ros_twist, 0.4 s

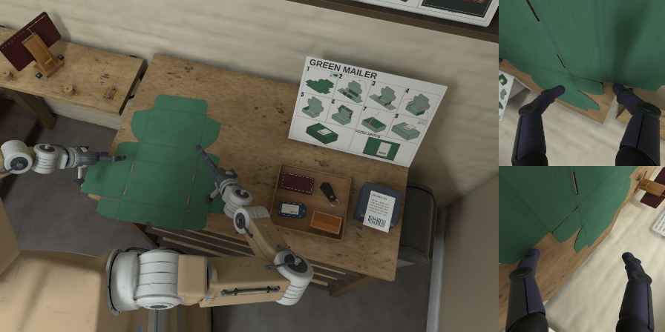R 442 -355 931, 80 30 -52, 28 59 76, 126, tips 0 -75 146, 0 74 147. L 493 -20 898, 34 -58 -74, 39 80 -46, 75, tips 0 57 145, 0 -35 147. Base. Camera -77 -441 2073, 40 -2 -92, -5 -100 0

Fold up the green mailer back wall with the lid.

right_twist: {linear: {x: -0.036, y: -0.003, z: 0.005}, angular: {x: -0.02, y: 0.01, z: 0.01}}
right_gripper: {position: 0.126}
right_thumb: {thumb_x: 0.000, thumb_y: 0.000, thumb_z: 0.000}
right_index: {index_x: 0.000, index_y: 0.000, index_z: 0.000}
left_twist: {linear: {x: 0.034, y: 0.035, z: 0.020}, angular: {x: 0.16, y: -0.16, z: -0.03}}
left_gripper: {position: 0.039}
left_thumb: {thumb_x: 0.000, thumb_y: -0.021, thumb_z: -0.006}
left_index: {index_x: 0.000, index_y: -0.018, index_z: 0.000}
cmd_vel: {linear: {x: 0.001, y: 0.001}, angular: {z: 0.002}}
